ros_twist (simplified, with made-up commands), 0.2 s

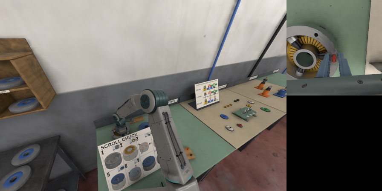R 510 272 85, 0 0 -100, -94 -35 1, 17. Base. Camera 13 144 772, 85 -6 -53, -7 -100 0

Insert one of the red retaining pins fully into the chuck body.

twist: {linear: {x: 0.000, y: 0.000, z: 0.012}, angular: {x: 0.02, y: -0.01, z: 0.00}}
gripper: {position: 0.022}
cmd_vel: {linear: {x: 0.000, y: 0.000}, angular: {z: 0.00}}
